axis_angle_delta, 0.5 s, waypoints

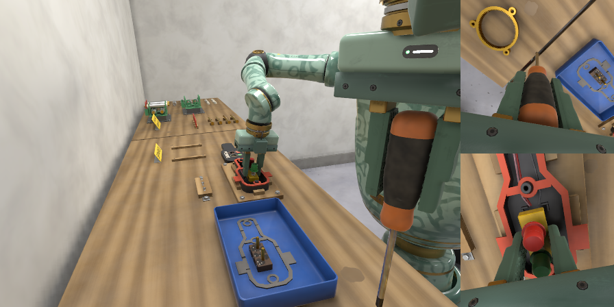R 436 -175 50, 13 -10 -99, -99 -3 -12, 27. L 445 337 263, -1 0 -100, 53 -85 0, 29. Base. Camera 620 504 375, -17 -92 -35, -98 20 -5

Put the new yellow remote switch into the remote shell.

right position: -0.1 0.1 -0.8; rotation: -0.76 -0.63 -0.14 0.3; gripper: 1.7
left position: 0.0 0.0 0.1; gripper: 0.0
base: 0.0 0.0 0.0
